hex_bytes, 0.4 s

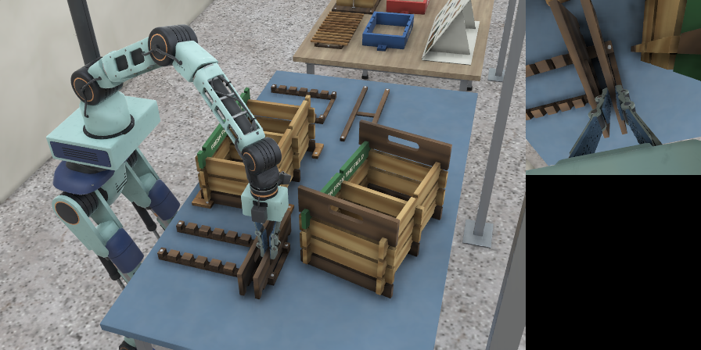R -56 1059 1073, 0 100 -2, 94 0 -34, 11. Base. Camera 1944, -4 61 79, 100 7 0

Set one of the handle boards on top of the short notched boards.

7FB7F95B9800800800FF5800800800
